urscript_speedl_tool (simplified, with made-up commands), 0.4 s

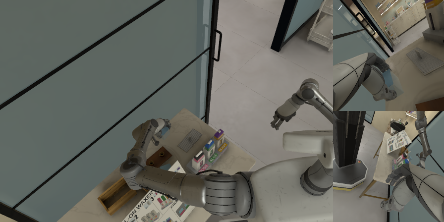R 496 1228 745, 3 100 2, -89 3 -45, 57, tips 13 14 134, 26 87 136, 7 87 135, -11 43 71. L -121 1375 813, 13 98 17, -59 21 -78, 55, tips 12 -13 134, 25 -83 135, 6 -84 135, -11 -45 62. Base. Camera 1438, -7 82 57, 100 8 0

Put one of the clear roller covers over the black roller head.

right: speedl(in_tool([0.001, 0.001, -0.001, 0.00, 0.00, 0.00]), a=5)
right: rq_move(116)
right: set_thumb([0.000, 0.000, 0.000])
right: set_index([0.000, 0.000, 0.000])
right: set_middle([0.000, 0.000, 0.000])
right: set_ring([0.000, 0.000, 0.000])
left: speedl(in_tool([0.076, -0.027, -0.197, 0.00, 0.01, 0.04]), a=5)
left: rq_move(158)
left: set_thumb([0.000, 0.000, 0.000])
left: set_index([0.000, 0.000, 0.000])
left: set_middle([-0.001, -0.003, 0.002])
left: set_ring([0.000, -0.002, -0.002])
set_base([0.000, 0.000, 0.000])
